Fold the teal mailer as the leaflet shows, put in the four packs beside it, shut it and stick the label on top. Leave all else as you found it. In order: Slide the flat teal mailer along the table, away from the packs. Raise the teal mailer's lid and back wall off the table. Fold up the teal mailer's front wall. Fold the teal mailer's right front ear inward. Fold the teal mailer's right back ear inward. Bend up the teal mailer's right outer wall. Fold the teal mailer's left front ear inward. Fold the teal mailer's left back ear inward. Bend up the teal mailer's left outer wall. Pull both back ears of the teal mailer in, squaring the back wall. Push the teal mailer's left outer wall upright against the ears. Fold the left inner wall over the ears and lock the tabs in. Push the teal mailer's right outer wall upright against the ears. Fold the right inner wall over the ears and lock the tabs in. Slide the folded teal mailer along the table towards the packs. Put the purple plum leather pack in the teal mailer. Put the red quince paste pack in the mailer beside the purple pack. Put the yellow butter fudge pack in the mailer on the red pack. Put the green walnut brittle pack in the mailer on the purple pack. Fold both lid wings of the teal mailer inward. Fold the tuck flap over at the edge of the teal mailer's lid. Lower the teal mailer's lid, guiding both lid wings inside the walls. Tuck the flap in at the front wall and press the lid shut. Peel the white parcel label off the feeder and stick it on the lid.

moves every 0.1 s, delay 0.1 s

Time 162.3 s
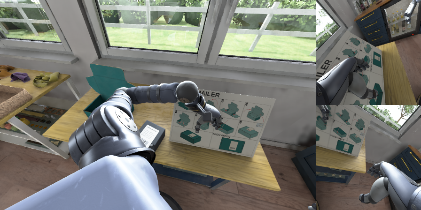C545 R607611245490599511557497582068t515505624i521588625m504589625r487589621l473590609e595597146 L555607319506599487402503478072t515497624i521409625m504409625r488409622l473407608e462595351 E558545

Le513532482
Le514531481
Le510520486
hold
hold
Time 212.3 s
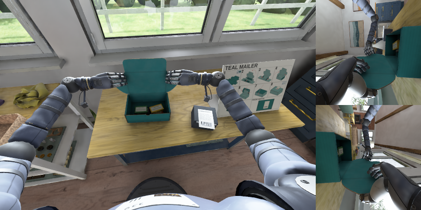C551 R522604377440548563420459455066t515506624i521587625m504587625r488587621l473589609e598606289 L450604373552548570416540535065t515494624i521413626m504413625r488413621l473411609e389596274 E494550

R495497490487514501500 L506497491487486496500t501498500
R494497491488514502500t501503500 L507497492488486496500
R492498491489514502500t502504500 L509497492490486497500t502496500
R488500488495512499500r500501501 L513499489495488501500
R484501484501509495500t503505501 L518501486500491505500t502495501
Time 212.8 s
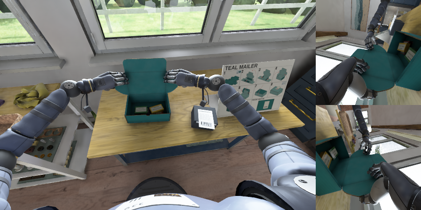C551 R520603373457562565413451489068t513504624i521587625m504587625r488587621l473589609e608601284 L453603368535562570413549500067t514496624i521413626m504413625r488413621l473411609e380590266 E494550

R480500481505503494500t503506501 L522500484504497506500t502495501
R479499481506497495500 L524499484506503506500t502494501e495488502
R479499484505492496500 L524499487504508504500e501497506
R479498488503488498500t501505500 L522498491502512502500t502494500
R479498492501485500500t501506500 L522498495501515500500t501494500
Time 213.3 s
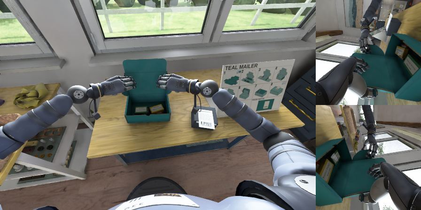C551 R509603364460560569410460483066t516506625i521587625m504587625r488588622l473589609e607601286 L465603361531561573409540505066t516494625i521413626m504413625r488413621l473411609e379586268 E494550

R480499497501485502500t500506500 L520499499501515499500
R484499500500488502500 L516499502501512499500t500494500
R490499501500492501500r500499499e490500509 L510499503501508499500t499495500
R501499501500501500500t499505500 L500499501500499500500t499495500
R511500501500509499500 L489500499499491501500
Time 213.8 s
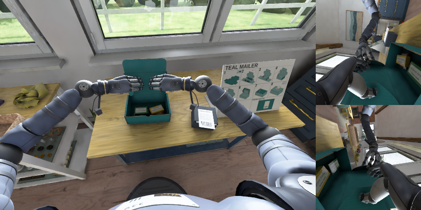C551 R501602362446559560416459465065t516507625i521587625m504587625r488587622l473589609e602602291 L473602360546559566412541524064t517492625i521413626m504413625r488413621l473411609e385591273 E494550

R520501501499514499500 L480500499499486501500t499497500
R525501502499517499500t499502500 L475501499499483501500
R528502501498516501500t499500500 L472502498498484499500t499500500e480480481
R528502497497512503500t499499500 L472502494497488497500t499501500e482484479
R521501486497506502500t500497500 L481502483497494497500t499503500e485489477
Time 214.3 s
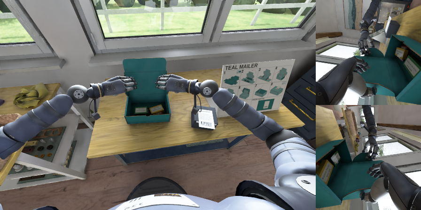C551 R512603363462561570410459487061t515511625i521587625m504587625r488587621l473589609e611598284 L462603360528561574409541501061t515489625i521413626m504413625r488413621l473411609e377584265 E494550

R511500476498502501500t500497500 L492500474499498498500t500504500
R504499481t500497500 L498499480
hold
hold
R500501502
